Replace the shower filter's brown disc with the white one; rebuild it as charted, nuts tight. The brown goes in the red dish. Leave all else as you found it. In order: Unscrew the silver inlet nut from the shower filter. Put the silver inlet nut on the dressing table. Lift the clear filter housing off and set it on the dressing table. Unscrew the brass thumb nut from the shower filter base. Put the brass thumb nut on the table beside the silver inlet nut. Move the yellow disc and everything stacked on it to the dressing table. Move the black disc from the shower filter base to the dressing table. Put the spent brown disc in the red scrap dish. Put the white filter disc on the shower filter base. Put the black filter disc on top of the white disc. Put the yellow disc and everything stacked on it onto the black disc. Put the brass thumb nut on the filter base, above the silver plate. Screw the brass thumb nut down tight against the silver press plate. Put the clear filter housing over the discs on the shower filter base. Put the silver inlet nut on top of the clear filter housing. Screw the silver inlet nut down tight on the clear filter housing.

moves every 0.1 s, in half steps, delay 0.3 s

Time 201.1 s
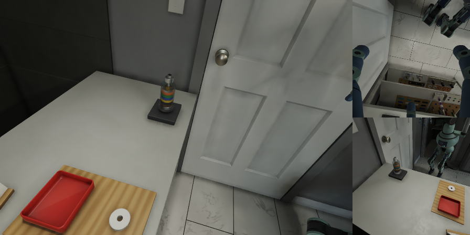C538 R666562375500600500449500414142t500418647i571541647m429541647e700468302

hold
B502500501
B508500503
B517499506
B526499508
B535498511
B542498514
B549498517
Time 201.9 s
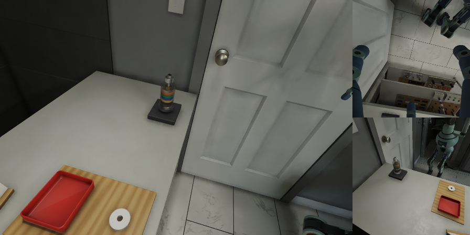C538 R661562377500600500450500413142t500418647i571541647m429541647e697468304

B554498519
B560498520
B564498521
B568498523
B570498524
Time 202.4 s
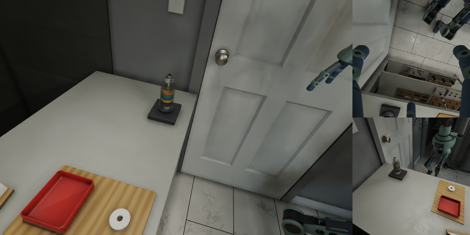C538 R635562388500600500455500411142t500418647i571541647m429541647e677468316

B571498524
B571498524
B570498524
B568498523
B565498522
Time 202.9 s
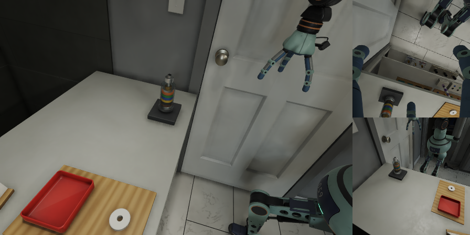C538 R596562401500600500463500407142t500418647i571541647m429541647e645468333

B560498520
B555498518
B549499516
B543499515
B536499513
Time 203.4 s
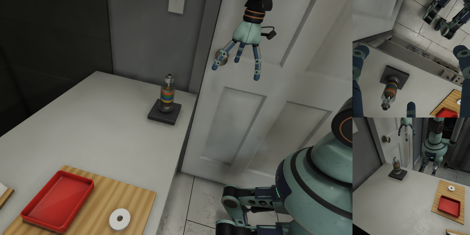C538 R558562409500600500471500404142t500418647i571541647m429541647e611468346

B527499509
B519499506
B510499503
hold
hold
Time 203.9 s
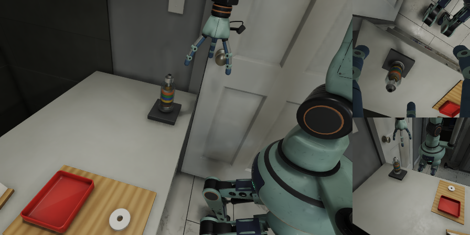C538 R536562413501600500475500403142t500418647i571541647m429541647e590468352

hold
hold
hold
R498500500500504500500t500511500i491495500m509495500
R496500501500508500500t500512500i490494500m510494500
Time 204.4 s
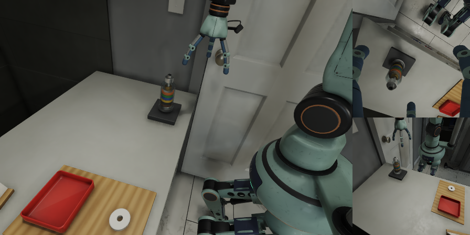C538 R535562413500600500476500403142t500418647i571541647m429541647e588468353

R491500503500512500500t500511500i491495500m509495500
R489500502500520500500t500507499i491495499m509495499
R487500502500528500500t500506500i491495500m509495500
R485500504500532500500t500505500i491495500m509495500
R483500505500536500500t500506500i490494500m510494500
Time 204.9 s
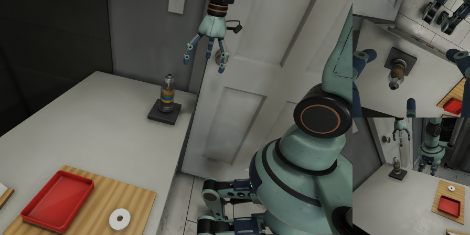C538 R533562413500600500469500405123t500431647i560535647m440535647e588468354

R481500505500538500500t500507500i490494500m510494500
R479500505500538500500t500508500i490494500m510494500
R477502506500538500500t500508500i490494500m510494500
R472500507500538502500t500508500i490494500m510494500
R470500507500536502500t500508500i489494500m511494500
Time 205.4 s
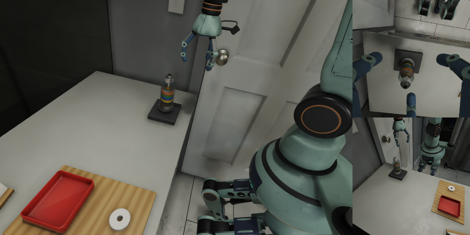C538 R529562414501600500440501420094t500441647i546526647m454526647e585469356

R470500507500536500500t500508500i489494500m511494500
R470500507500538500500t500511500i495497500m505497500
R468500507500538500500t500512500i495497500m505497500
R468500507500538500500t500512500i498499500m502499500
R470500507500538500500t500504499i492495498m508495498
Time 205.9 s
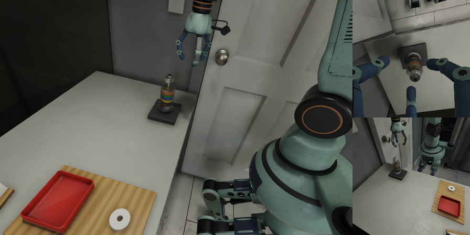C538 R521562416501600500416501446062t500453647i531518647m469518647e581470360

R470500507500538502500t500515495i479488491m521488491
R470502507500538502500t500506499i494497498m506497498
R468502507500538500500t500501501i506504502m494504502
R470500507500536500500
R470502507500538500500
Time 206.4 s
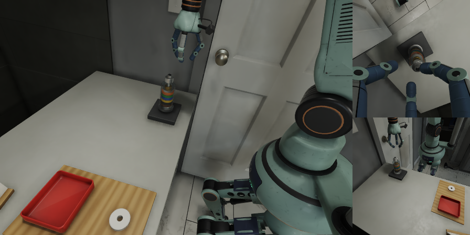C538 R513562418500600500402500479029t500471644i517510643m483510643e575472364

R470506507500538500500
R472510507500538502500
R481516505500536502500i501500500
R489522502500536500500
R494526501500538500500
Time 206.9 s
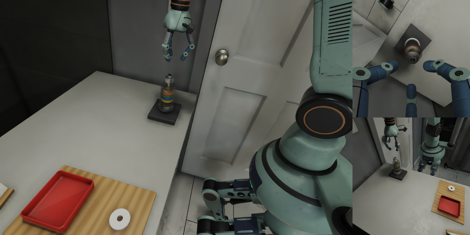C538 R505563420501600500401501515047t500468646i527516647m473516647e569475368

R498526500500538500500
R500522500500538500500
R500518500500538500500
R500518500500536500500
R502516500500532500500
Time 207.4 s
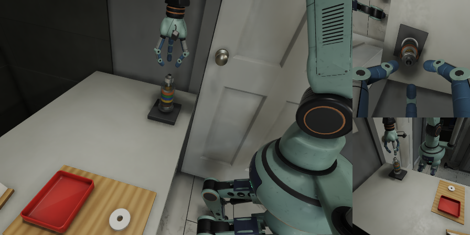C538 R502569421500600500412501548047t500468646i528516647m473516647e566477370

R502512500500528500500
R500510500502522500500
R498508500502514500500
R500506500500508500500
hold
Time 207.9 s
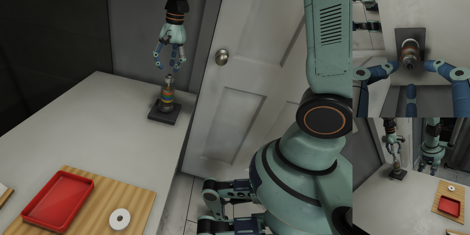C538 R503573421500600500431500572047t500468646i528516647m473516647e565478371

hold
hold
R504512503500514500500
R505528507500526500500
R505540507500534500500
R503544505500536502500
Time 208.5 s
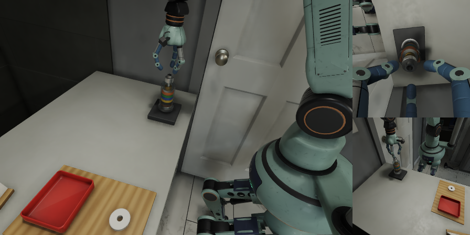C538 R502574421500600500435500576047t500468646i528516647m473516647e565478371

R502540502500534502500
R502534500500530500500
R500518500500518500500
R500506500
hold
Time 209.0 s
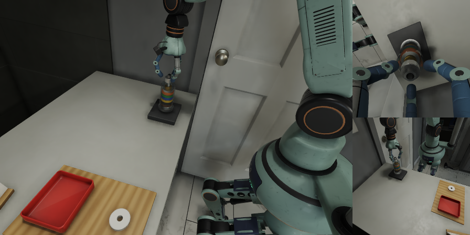C538 R503584422500600500460500592047t500468646i528516647m473516647e562480374

R500500500500500500500
Rt500505500i496498500m504497500
hold
Rt500505500i496498500m504497500
Rt500505500i496498500m504498500
Rt500505500i496497500m504498500
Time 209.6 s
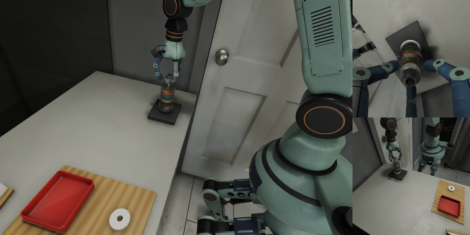C538 R503587422500600500468500595046t500469646i527516647m473516647e561481375

Rt500505500i496497500m504498500
Rt500499500i496497500m504497500
Ri495498500m504497500
Rt500502500i499500500m501500500
Rt500508498i493496497m507496497
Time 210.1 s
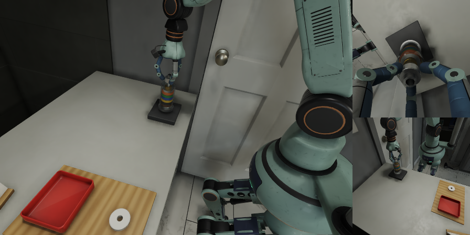C538 R503586422500600500468500595032t500476647i521512647m480512647e561481375

Rt500514495i486493493m514493493
Rt500516493i482490490m518490490
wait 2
R500500500500490500500
R500500500500478500500
R500498500500464500500
R502498500500450500500
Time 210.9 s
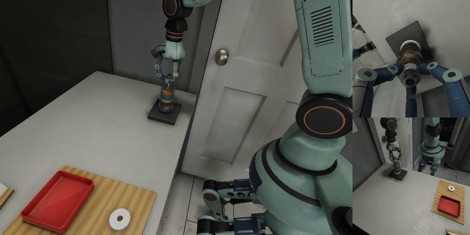C538 R503587422500600500468500595027t500477647i518511646m482510646e561481375

R502500500500434500500
R502500500502420500500
R502498500502404500500
R502498500500396500500
R502500500500392500500
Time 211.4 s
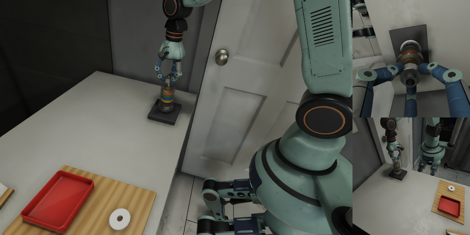C538 R503587422500600500434500575027t500477646i518511646m483510646e561481375

R502498502500390500500
R502498502502390500500
R502500502502390500500
R502498502500390500500
R502498502500388500500
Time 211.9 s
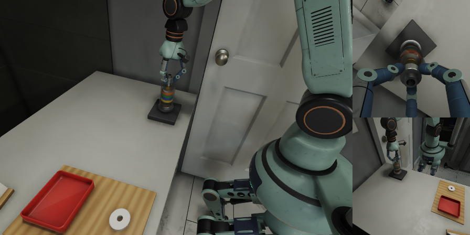C538 R503587422500600500401500490027t500478646i518511646m483511646e561481374

R502500502502390500500
R500498502502390500500
R500498502500390500500
R500498502500392502500
R500498500502390502500
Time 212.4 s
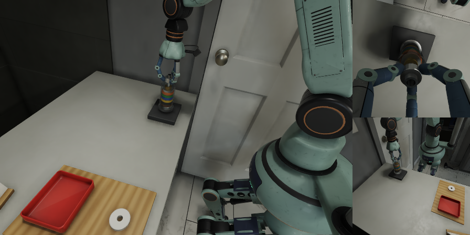C538 R504587422500600500457500410027t500478646i518512646m483511646e561481374

R500498500502398500500
R500498502500434500500
R500500502500476500500
hold
hold
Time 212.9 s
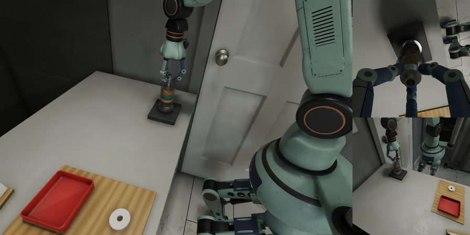C538 R504586422500600500552500415027t500478646i518512646m482511646e562480374

Rt500507497i491494496m509495496
R500498500500506500500t500501500i499500500m501500500
R500498500500516500500t500498500i502501500m498501500
R500500500500526500500t500496500i503502500m497502500
R500500500500546500500i503502500m497501500
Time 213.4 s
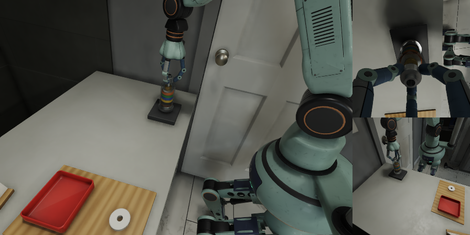C538 R504586422500600500561500421027t500478646i518512646m482512646e561481374

R500500500500566500500
R500500500500586500500t500499500m497501500
R500500500500598500500i501500500m498500500
R500500500500604500500t500499500i501500500
R500500500498604500500
